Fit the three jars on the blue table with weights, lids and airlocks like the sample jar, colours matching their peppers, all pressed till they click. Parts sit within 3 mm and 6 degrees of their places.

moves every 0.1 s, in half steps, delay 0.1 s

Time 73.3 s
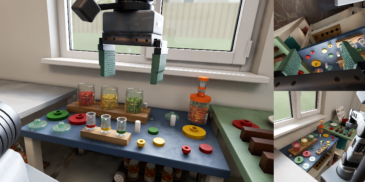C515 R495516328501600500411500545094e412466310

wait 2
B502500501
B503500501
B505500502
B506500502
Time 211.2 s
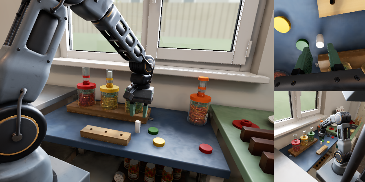C515 R503567401500600500403500524037e455470349

R500532500
R499518499
R500506500
hold
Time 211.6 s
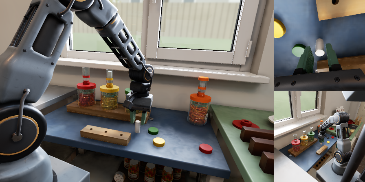C515 R502575401500600500403500524031e457472352

R500498500500500500485
R500500500
hold
hold
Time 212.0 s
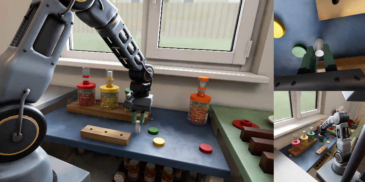C515 R503575401500600500403500524020e457472352

R500496500
R499480501500500500495
R494458505
R481434515
R466418525
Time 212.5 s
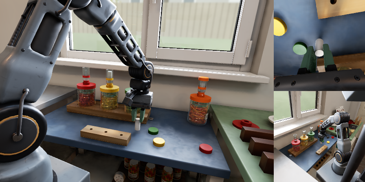C515 R502570401500600500403500524019e455471350

R450416537
R440424547
R434432552
R431438555
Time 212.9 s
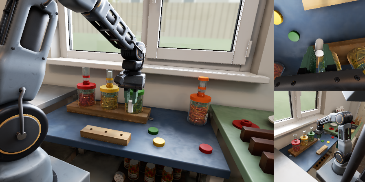C515 R493554409500600500403500524019e448468346

R428440558
R428442558
R428442558
R427442556
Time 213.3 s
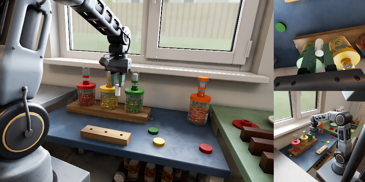C515 R478541420500600500403500524019e443467347

R427440556500500500500
R430440556
R430442556
R428442558
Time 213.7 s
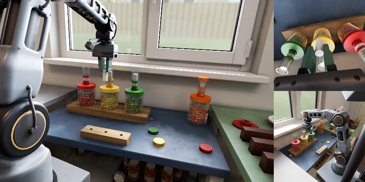C515 R462528432500600500403500525019e440468351

R425442558
R427444556
R431456555
R437472550
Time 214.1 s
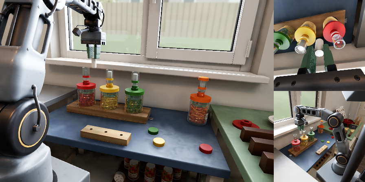C515 R447516444500600500403500524019e437472360

R455500536
R475518520
R491518508
hold
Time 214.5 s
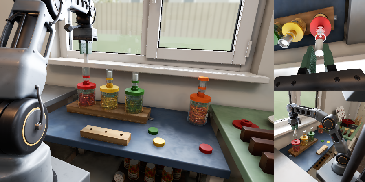C515 R437514452500600499403500524019e435476368

R500502500
hold
hold
hold
R501512499
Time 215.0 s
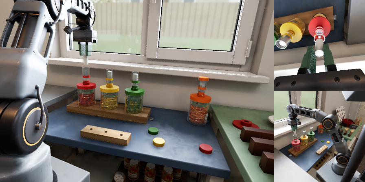C515 R437516452500600500403500524019e435476368

R501524499
R500528500
R500526500
R500536500
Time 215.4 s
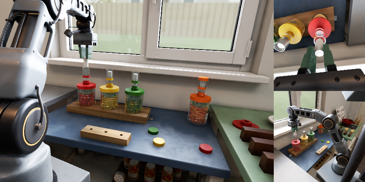C515 R437519452500600500403500524019e435476368

R501544499
R500542500
R500530500
R500516500
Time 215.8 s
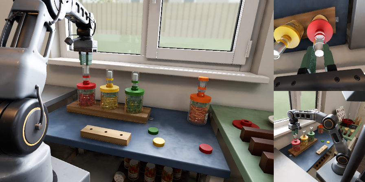C515 R437527452500600500403500524019e435475367

hold
R500500500
hold
R500500500500500500510
R500500500500500500508
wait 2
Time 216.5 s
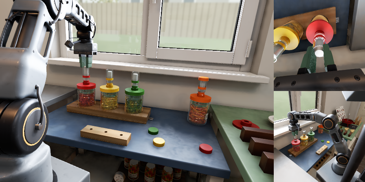C515 R437530452500600500403500524019e435475367

hold
hold
R501496499
R503480494
R509462489500500500530
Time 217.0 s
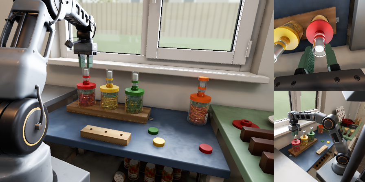C515 R437529452500600500403500524027e435475367

R525466469
R542482448
R556508427
R562532419
